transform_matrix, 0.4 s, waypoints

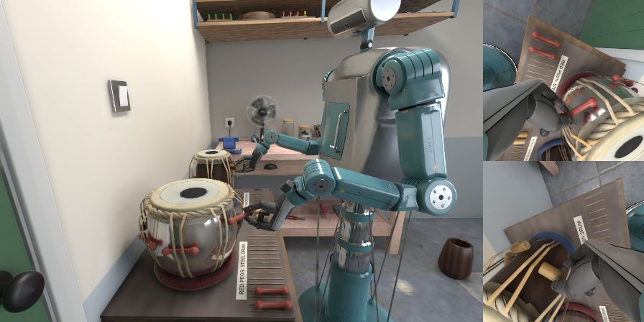R 486 -239 184, 90 41 -16, -12 -12 -98, 10, tips 16 28 124, 15 63 126, 7 44 63. L 443 262 204, 88 -45 -13, 9 -10 99, 1, tips 16 -36 124, 16 -59 125, 7 -44 63. Base. Camera 449 854 526, 1 -96 -27, -100 -1 -3
right matrix: 0.426 -0.123 0.896 0.486 -0.903 -0.123 0.412 -0.239 0.059 -0.985 -0.163 0.184; gripper: 0.010; thumb: 0.016 0.028 0.124; index: 0.015 0.063 0.126; middle: 0.007 0.044 0.063
left matrix: 0.459 0.093 0.883 0.443 0.887 -0.104 -0.450 0.262 0.050 0.990 -0.131 0.204; gripper: 0.001; thumb: 0.016 -0.036 0.124; index: 0.016 -0.059 0.125; middle: 0.007 -0.044 0.063
base: 0.000 0.000 0.000

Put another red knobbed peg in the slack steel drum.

right matrix: 0.426 -0.124 0.896 0.485 -0.903 -0.123 0.412 -0.239 0.060 -0.985 -0.164 0.184; gripper: 0.000; thumb: 0.016 0.045 0.119; index: 0.018 0.047 0.120
left matrix: 0.458 0.094 0.884 0.447 0.887 -0.101 -0.450 0.259 0.047 0.990 -0.129 0.204; gripper: 0.000; thumb: 0.016 -0.042 0.122; index: 0.017 -0.053 0.123
